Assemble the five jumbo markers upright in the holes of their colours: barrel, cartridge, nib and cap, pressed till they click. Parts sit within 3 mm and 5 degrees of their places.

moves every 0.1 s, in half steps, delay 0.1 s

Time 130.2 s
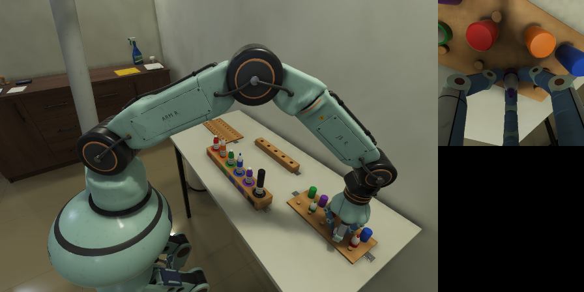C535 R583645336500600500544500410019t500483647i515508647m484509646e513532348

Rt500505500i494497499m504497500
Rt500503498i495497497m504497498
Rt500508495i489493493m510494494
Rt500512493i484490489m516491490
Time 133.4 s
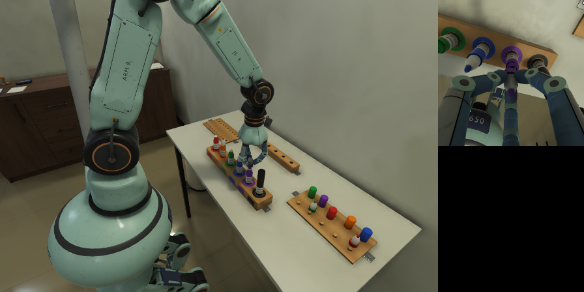C535 R523617387500600500530500404012t500486646i512507646m487508646e467490368

R499504496
R501510494
R501518496
R502522498
R500526498
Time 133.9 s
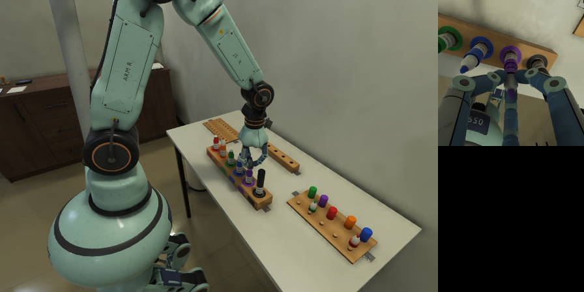C535 R523620386500600500530500405012t500486646i512507646m487508646e469491369

R500528500
R500530500
R500526500
R500528500
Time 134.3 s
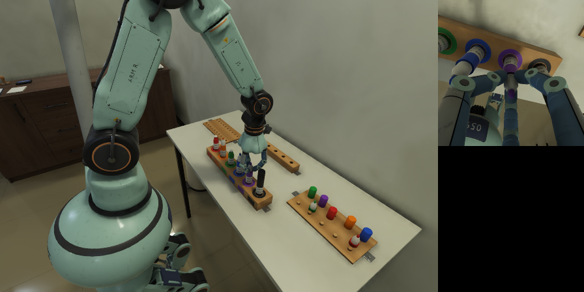C535 R523625386500600500530500405012t500485646i511506645m487507645e472493370

R500532500
R500534500
R498532500
R498518500
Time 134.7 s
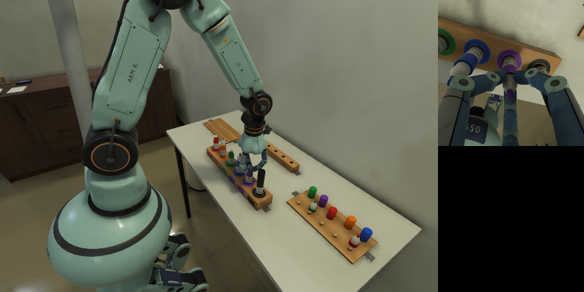C535 R523625386501600500530500405012t500485646i511506644m486507644e473493370

R500504500
R500502500
R500502500
hold
hold
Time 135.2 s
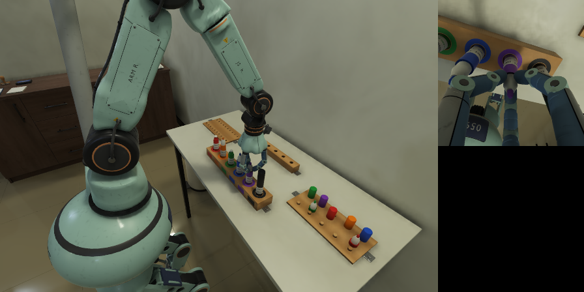C535 R523625386500600500530500405012t500486646i511506645m486507645e472493370

R500502500t500506497i492495496m508496496
R500500500t500501500i499500500m501500500
Rt500498500i502501500m498501500
Rt500496500i503502500m497502500
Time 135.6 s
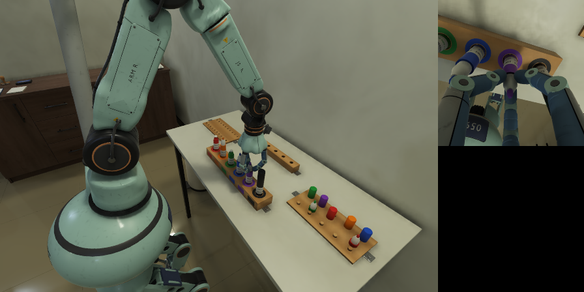C535 R523624386500600500530500405015t500484647i512507646m485508646e472493370

Rt500492500i508504500m493504500
R500498500t500492500i509505500m493505500
R500486500t500495500i506504501m496503501
R500470500t500503500i499500501m503499501
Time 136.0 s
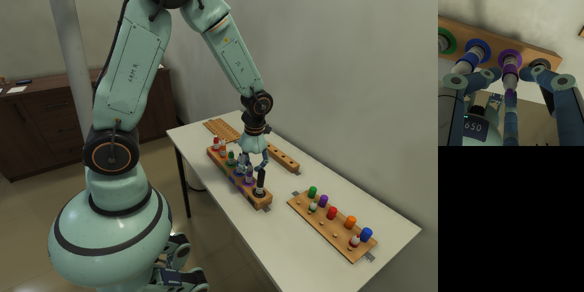C535 R523623386500600500530500405032t500476646i520512646m479512646e471492370

R504446497t500505499i495497499m504498499
R513432490t500504500i497498500m503498500
R533442473t500503499i496497498m504497498
R555460456500502502500t500507497i491495496m510494496
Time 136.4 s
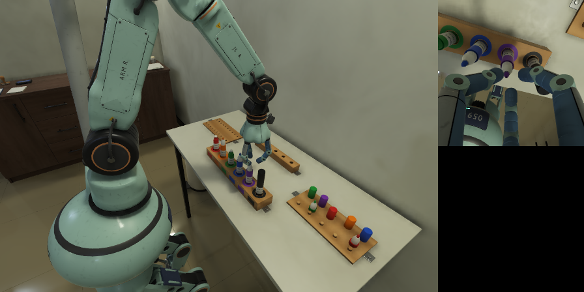C535 R526611383501600500530500404023t500481646i517510646m482510646e465489366

R573480442500504502500t500501500i498499500m502499500
R582494434498504500500t500504499i495497498m505497498
R585502432t500496502i505503503m495503503
R585502432500504498500i505503502
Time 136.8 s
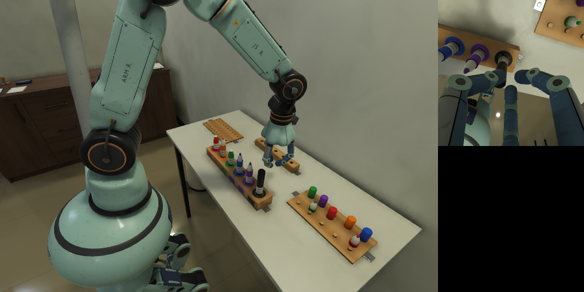C535 R543608369499600500527500404013t500484645i512507644m487507644e474493363

R585500432500504498500
R585502432500504498500
R583508432
R583516432498504500500
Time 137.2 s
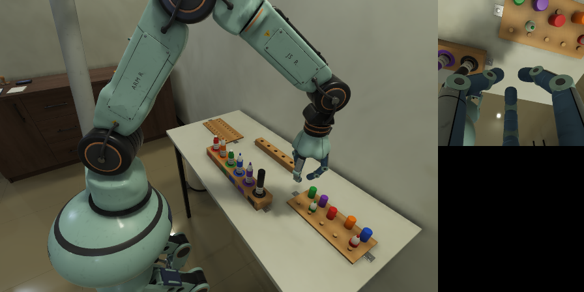C535 R561609355500600501524501403023t500481646i517510646m483510647e487501358

R580534434
R574550439500502498500
R571560442500504498500
R569562444
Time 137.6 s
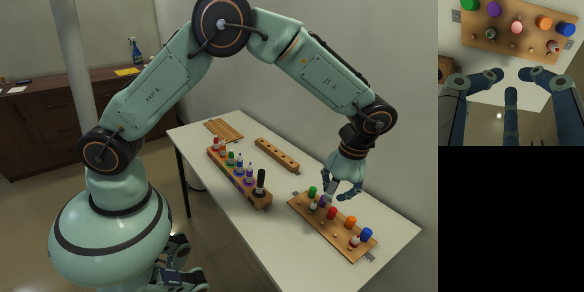C535 R578618341499600500522501402023t500481646i517510646m483510647e502515351

R569564446500502498500
R564562449500502498500
R549552461
R531536476500502498500
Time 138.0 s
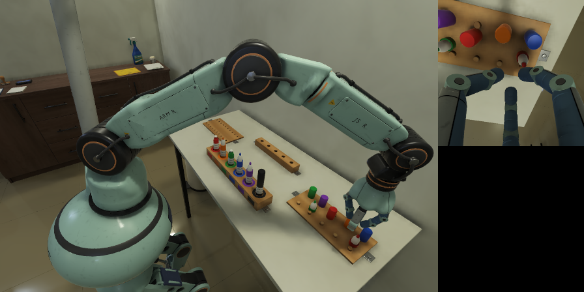C535 R591631330499600500520501402023t500481646i517510646m483510647e513533344

R515518490
hold
hold
hold
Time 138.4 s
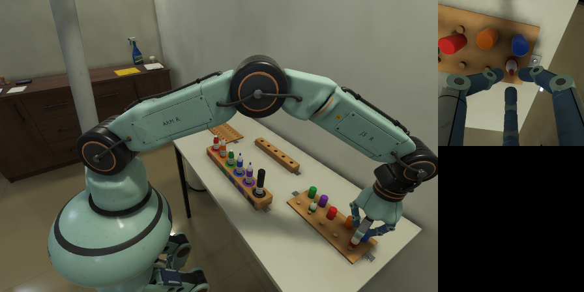C535 R593634329499600500520500402023t500481646i517510646m483510647e514536343

R500508500
R502516500
R500526500
R500532500
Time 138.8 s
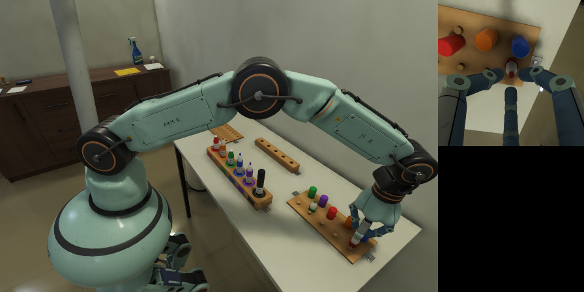C535 R593637329500600500520500402023t500481646i517510646m483510647e515538343

R500536500
R500534500
R498530500
R498518502
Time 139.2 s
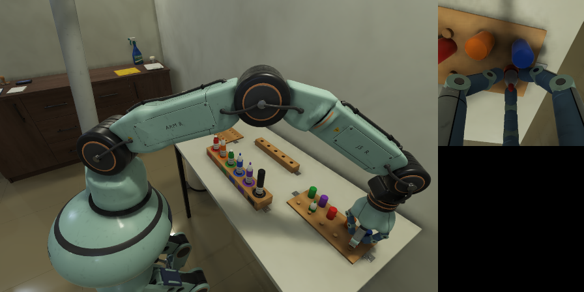C535 R593644329500600500520500402023t500481646i517510646m483510647e517541343

R500510502
hold
hold
Rt500504500i496498500m504498500
hold
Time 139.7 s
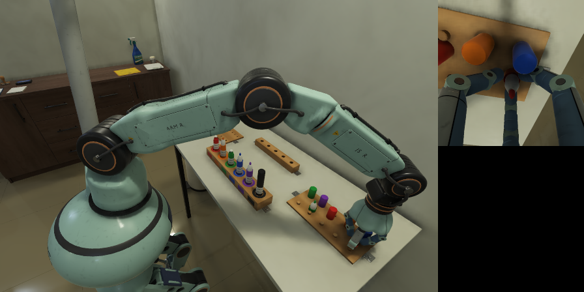C535 R593645329500600500520500402023t500481646i517510646m483510647e517542343

Rt500504500i496498500m505497500
Rt500504500i500499500m501500500
Rt500501500i499499499m502499499
Rt500504498i493496496m508496496
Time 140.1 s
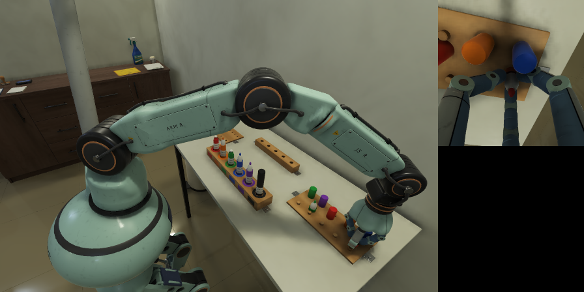C535 R593645329500600500520500402017t500485647i515508647m486508647e517542343

Rt500508495i486492492m514492492
Rt500512494i482491491m517490490
R500496500i483491491
R500484500m516492491
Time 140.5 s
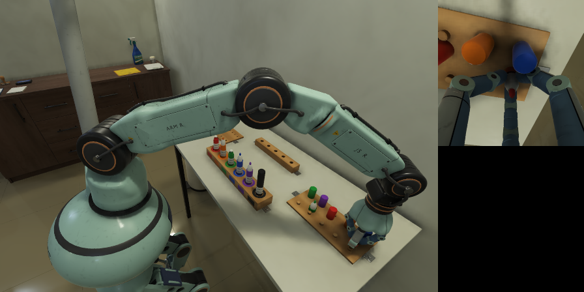C535 R593645329500600500520500402013t500486646i513508646m487506646e517542343

R498468500i485491491
R489444512
R477422525500498500500
R460416544500494500500
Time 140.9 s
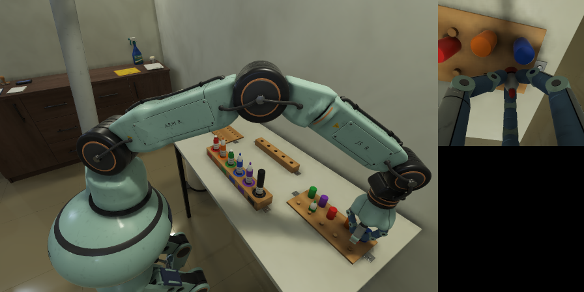C535 R591636330500600500520500402013t500486646i513508646m487506646e513533345

R449422555500494500500
R444428560500494500500
R442428564500492502500
R440430565500492502500
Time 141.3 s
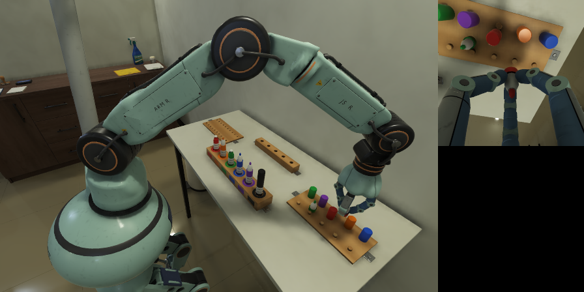C535 R580619342501600500525500403013t500486646i513508646m487506646e501514353

R440432565500494502500t500511494m517493490
R439434567500494502500
R439440567500492502500
R433456574500492502500
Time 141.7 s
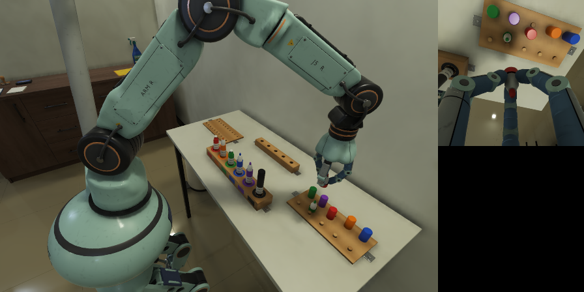C535 R567605357501600500530500404013t500486646i513508646m487507646e487501359

R430474578500492502500
R428488581500492502500
R426496581500490502500
R426500581500490502500
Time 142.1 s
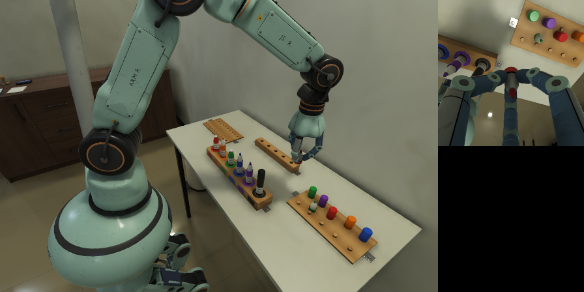C535 R552600374501600500536499407013t500486645i513508646m487507646e475493365

R424500581500492502500
R424500581500492502500
R426500581502492502500
R427500583502490500500
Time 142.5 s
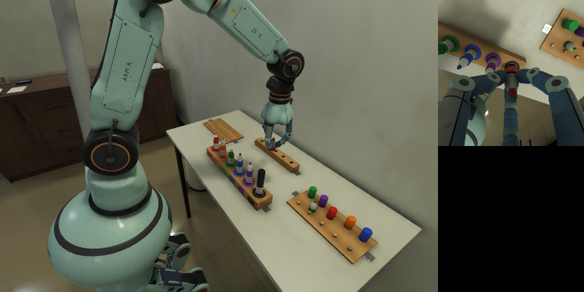C535 R536600391500600499542499409013t500486645i513508646m487507646e465489368

R425500583500490500500
R424500581500492502500
R426502581502492502500
R428506581502490502500
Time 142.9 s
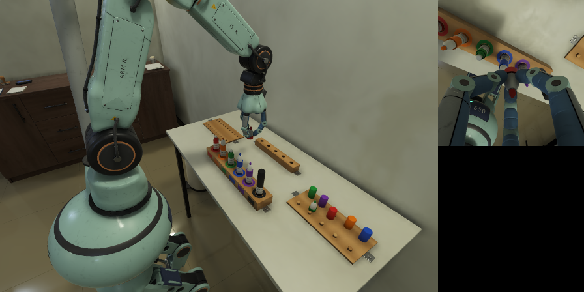C535 R519600409501600499548499412013t500486645i513508646m487507646e458487371

R426512581500490502500
R430528578500492502500
R433546574502492502500m517493491
R439558567502494502500
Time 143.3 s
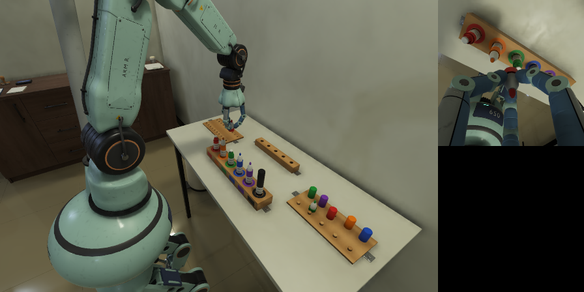C535 R504604426500600499554499416013t500486645i513507646m487507646e458488377

R444562562502494500500
R456552550500494500500
R470536532
R486518516
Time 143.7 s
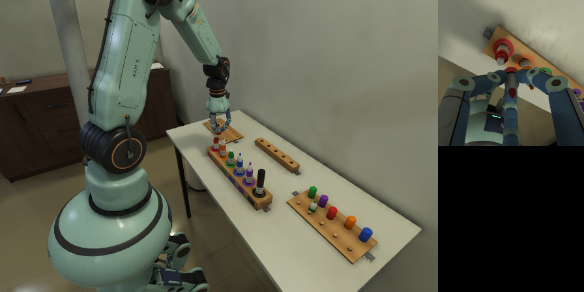C535 R493616439500600499558499418013t500486645i513507646m487507646e460492387

hold
hold
hold
R498506502498500498500
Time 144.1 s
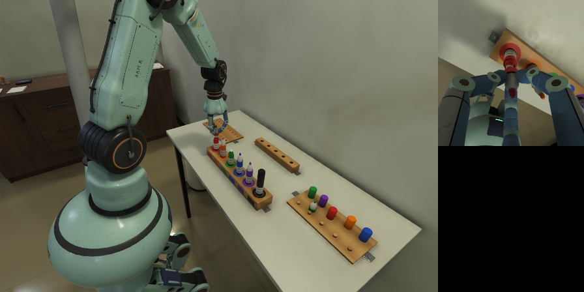C535 R492617440500600499558499418013t500486645i513507646m487507646e460493387

R499510504494500497500
R499516506
R498522502
R498528500
